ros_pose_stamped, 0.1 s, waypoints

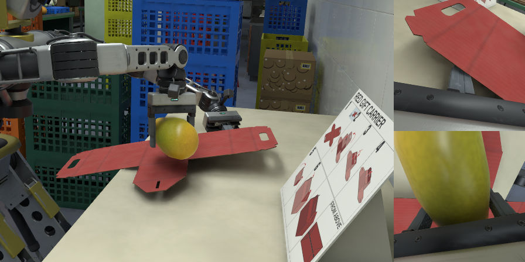R 485 -84 894, 5 -11 -99, -89 -45 1, 83. L 626 192 828, 46 -82 -35, -87 -49 0, 0. Base. Camera 690 -1240 1266, -12 95 -28, 99 14 5
right_pose: {position: {x: 0.4850, y: -0.0839, z: 0.8940}, orientation: {x: 0.850, y: -0.523, z: 0.050, w: 0.035}}
right_gripper: {position: 0.0834}
left_pose: {position: {x: 0.6259, y: 0.1920, z: 0.8278}, orientation: {x: 0.709, y: -0.413, z: 0.493, w: 0.289}}
left_gripper: {position: 0.0000}
base: {forward: 0.0000, left: 0.0000, turn_left: 0.000}

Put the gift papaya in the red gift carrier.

right_pose: {position: {x: 0.4780, y: -0.0533, z: 0.8975}, orientation: {x: 0.831, y: -0.553, z: 0.053, w: 0.032}}
right_gripper: {position: 0.0798}
left_pose: {position: {x: 0.6247, y: 0.1929, z: 0.8283}, orientation: {x: 0.708, y: -0.414, z: 0.493, w: 0.290}}
